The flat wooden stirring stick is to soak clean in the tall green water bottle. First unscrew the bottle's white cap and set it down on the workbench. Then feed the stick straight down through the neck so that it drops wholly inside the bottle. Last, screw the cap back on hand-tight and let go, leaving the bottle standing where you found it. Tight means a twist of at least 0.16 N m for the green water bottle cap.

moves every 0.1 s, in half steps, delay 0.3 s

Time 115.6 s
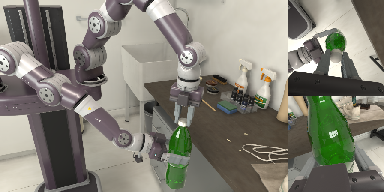C527 R541632406594533510511499401082e430574414 L537599405500600501595501468030e492498435

L498496500498390498500
L498498502498392498500
L498498502498392498500
L498498502498390500500
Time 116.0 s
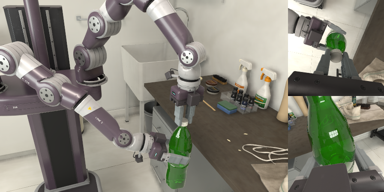C527 R542631406594533510511500401082e430574414 L538599405500600501587500549030e492498435

L498498500498390500500
L496498500498392498500
L496496500498390498500
L498496502498390498500
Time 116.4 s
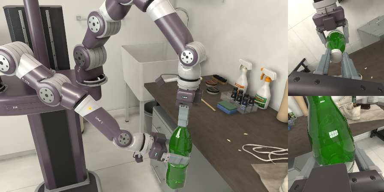C527 R542632406594533510511500401082e430574414 L538599405499600501522500597030e492498435

L498496502498390500500
L498498500498390500500
L498498500500394498500
L498496500500404498500
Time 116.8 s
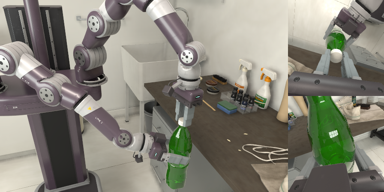C527 R541631406594533510511500401082e430574414 L537599405500600501443499582030e491498435

L498494500498422498500
L496496502498454498500
hold
L496496502500498500500
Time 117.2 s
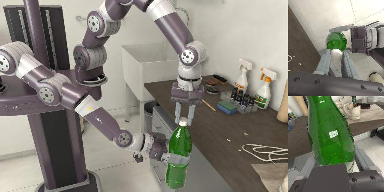C527 R542632406594533510511500401082e430574413 L538598405500600501401499517030e491498435

hold
hold
hold
L498498502
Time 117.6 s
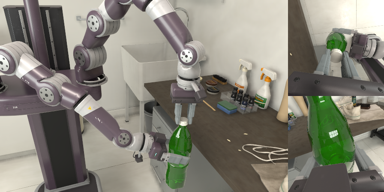C527 R541631406594533510511500401082e430574414 L537598405500600500400500496030e491498435

hold
hold
hold
L498482502498512494500
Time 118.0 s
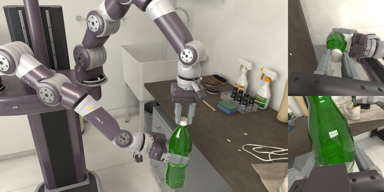C527 R541632406594533510511500401082e430574414 L538598405500600500400500496030e491498435

L502470504494528488500
L512478518494548484500
L524496534496562484500
L533524552502568486500
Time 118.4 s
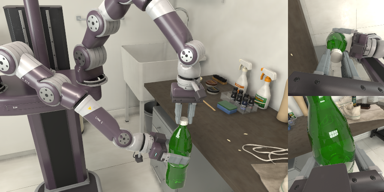C527 R542632406594533510511500401082e430574414 L538597405502600499400502500030e490497436

L541548564508568488500
L545558568510568488500
L543560570512568490500
L543560572514568492500
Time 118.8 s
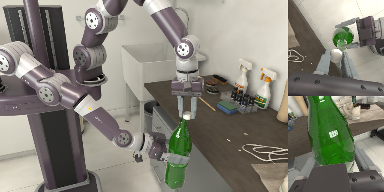C527 R541631406594533510511500401082e430574413 L543597412511599494410512542030e490495441

L541560574514570494500
L543562574514570496500
L541562572514570500500
L541560572514570502500
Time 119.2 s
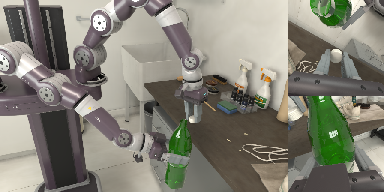C527 R541632406594533510511500401082e430574413 L553611427514599495444512582030e500502445

L541560572514572502500
L541562572512574504500
L541562572510574506500
L539562570508574506500
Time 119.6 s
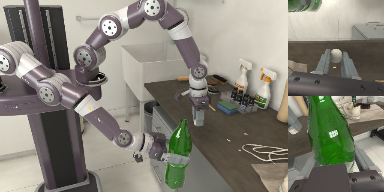C527 R541632406594533510511500401082e430574413 L562625442511599497495503600030e512513452

L537560566506572506500
L522554544504562506500
L506546518502548506500
L498524506502526502500
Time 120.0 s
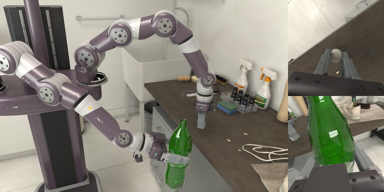C527 R541632406594533510511500401082e430574413 L572639458505600499549498587030e522529460

L498506502
hold
L496498500500500500500
hold
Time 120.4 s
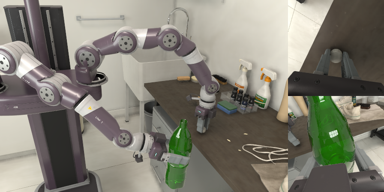C527 R542632406594533510511500401082e430574413 L575649464500600500576500564030e526540464

hold
L498496500
hold
hold
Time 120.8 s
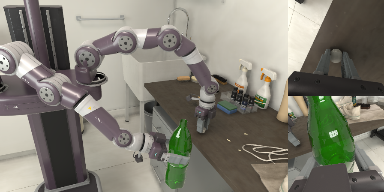C527 R541632406594533510511500401082e430574413 L575649464500600500577500564030e526540463

hold
L496498500
L496500500
L496504502
L496506502
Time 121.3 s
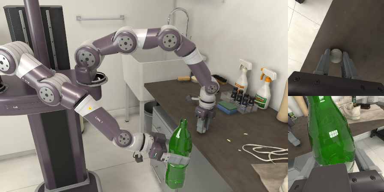C527 R541632406594533510511500401082e430574413 L575649463500600500577500564030e526540463

L496508502
L498508500
L498508500
R496496502 L496496502
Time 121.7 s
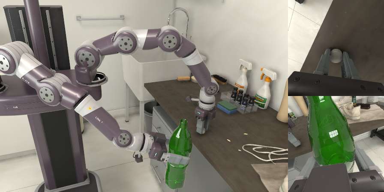C527 R541632406594533510511500401082e430574413 L575650463500600500577500564030e526541463

L496496502
hold
L498498500
hold
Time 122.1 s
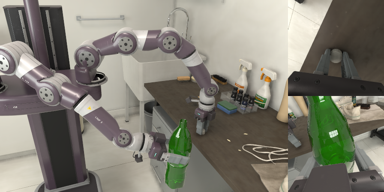C527 R541632406594533510511500401082e430574413 L574651463500600500577500564030e526542463

hold
L496496502500500500514
hold
L498498500
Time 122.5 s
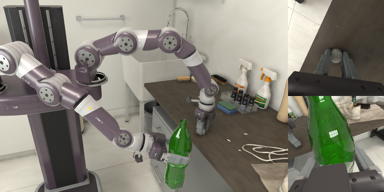C527 R541632406594533510511500401082e430574413 L575651463500600500577500564030e526542463

L498498500
hold
hold
hold
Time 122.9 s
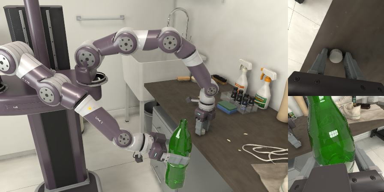C527 R541632406594533510511500401082e430574413 L574651463500600500577500564044e526542463

L498474504500500498500
L502454514500500494500
L515460550502498492500
L529478586506504490522
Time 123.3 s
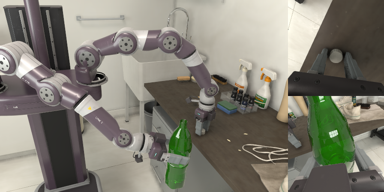C527 R541632406594533510511500401082e430574413 L575651463500600500577500564044e526542463

R498496502 L535492604516528488500
L537498606526552488500
L537498606534562490500
L537496608536566492500
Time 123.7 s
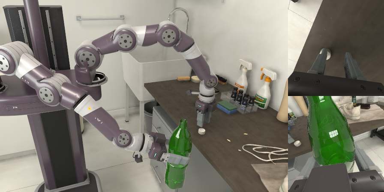C527 R541632406594533510511500401082e430574413 L578644474505600502577494563055e525537469

L539496608538566494500
L539498608540566496500
L539498608542564498500
L537496606542562498500
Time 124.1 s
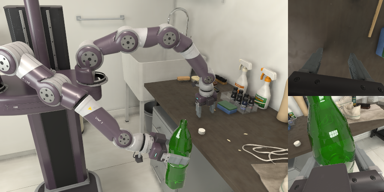C527 R541632406594533510511500401082e430574413 L587644497516597519595480522066e525541477

L537496604544560500500
L535496598546558503500
L527506572538548504500
L516514542528534504500
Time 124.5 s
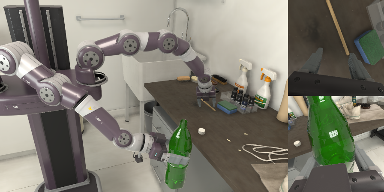C527 R541632406594533510511500401082e430574413 L595645520530589534593481469066e525549485

L506508518516518502500
hold
L498496500502502498500
hold
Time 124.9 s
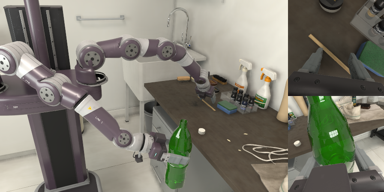C527 R541632406594533510511500401082e430574413 L601646536540580544576498435066e524559491

hold
L496498500500500500500
L494502498498500504500
L494506494494500506500
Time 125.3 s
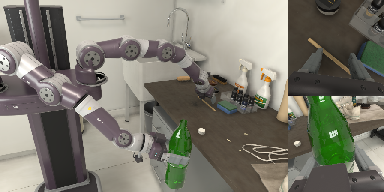C527 R541632406594533510511500401082e430574413 L601647537542579545574500433066e524560491

L494508494494500504500
L496508498
L496508500
L494508498
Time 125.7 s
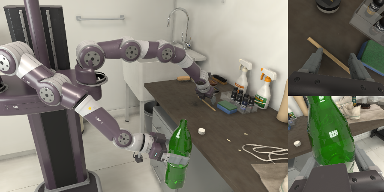C527 R541632406594533510511500401082e430574413 L601648536539581544574500433066e524561491

L494508498
L496508500
R498498502 L496496500
hold
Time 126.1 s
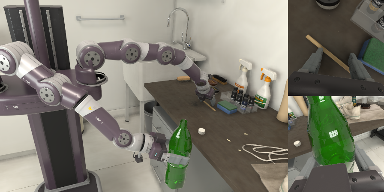C527 R541632406594533510511500401082e430574413 L601650536539582543574500433066e524563491

hold
hold
hold
R496494500
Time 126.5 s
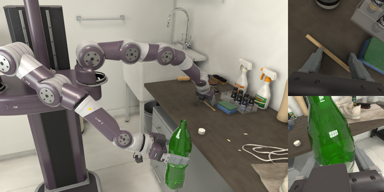C527 R542632406594533510511500401082e430575413 L601650536539582543574500433066e524564491

L492498498498498502496
L482498492496494504500
L470500486494490506490
L460500484492486508500
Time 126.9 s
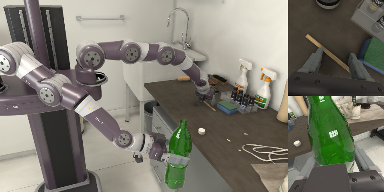C527 R542632406594533510511500401082e430574413 L601650536539582543574500433066e524563491

L452500483490482508492
L450500487488480508500
L448502491488478508493
L448502495488476508500
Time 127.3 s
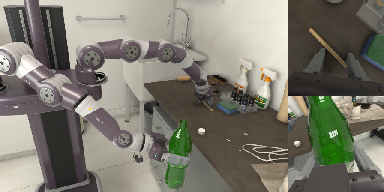C527 R542632406594533510511500401082e430574413 L596650534533585542579500438055e524559490

L450502499488478508494
L460502502488482506500
L470500492490486504500
L478496468494488504500
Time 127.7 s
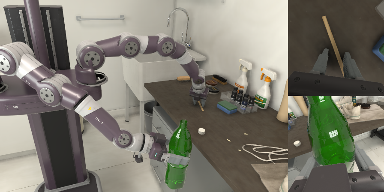C527 R542632406594533510511500401082e430574413 L586651532521590538588500452039e524553491

L489492452496490502500
L495488454
L496488470
L498492486
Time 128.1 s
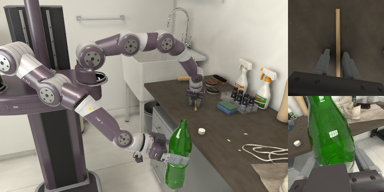C527 R541632406594533510511500401082e430574413 L580651529514593534593500462033e523550491

hold
hold
hold
L496498500500496500500
